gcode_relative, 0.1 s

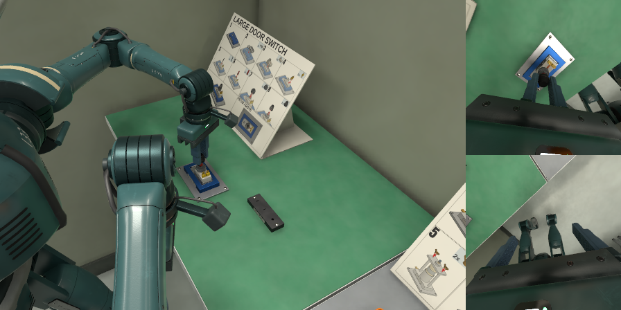R 337 -102 229, 0 0 -100, 0 -100 0, 110. L 384 313 84, 0 -1 -100, -57 -82 1, 21. Base. Camera 415 -424 721, 5 76 -65, 100 -6 1

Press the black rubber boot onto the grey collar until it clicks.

T2 G91 G1 X0.0 Y0.1 Z-2.0 A0.0 B0.0 C0.0 S10.9
